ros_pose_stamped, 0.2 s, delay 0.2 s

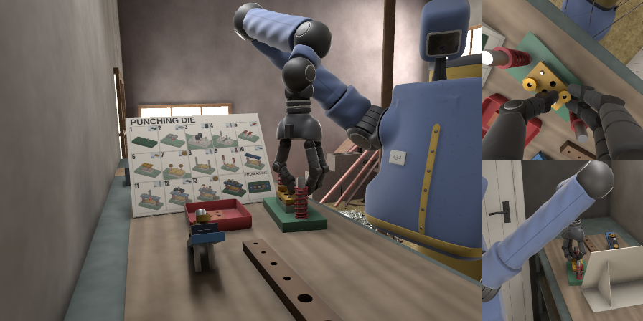R 555 -4 91, 0 1 -100, -40 92 1, 12, tips 0 -18 176, 15 18 177, -15 16 178. Camera 1019 638 281, -43 -89 -15, -90 44 -3
pose: {position: {x: 0.5552, y: -0.0040, z: 0.0911}, orientation: {x: -0.202, y: 0.979, z: 0.003, w: 0.002}}
gripper: {position: 0.0124}
thumb: {thumb_x: 0.0000, thumb_y: -0.0179, thumb_z: 0.1758}
index: {index_x: 0.0152, index_y: 0.0178, index_z: 0.1774}
middle: {middle_x: -0.0152, middle_y: 0.0164, middle_z: 0.1778}

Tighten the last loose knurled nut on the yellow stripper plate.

pose: {position: {x: 0.5556, y: -0.0031, z: 0.0942}, orientation: {x: -0.359, y: 0.933, z: 0.003, w: 0.000}}
gripper: {position: 0.0201}
thumb: {thumb_x: 0.0000, thumb_y: -0.0214, thumb_z: 0.1759}
index: {index_x: 0.0152, index_y: 0.0216, index_z: 0.1774}
middle: {middle_x: -0.0152, middle_y: 0.0205, middle_z: 0.1774}
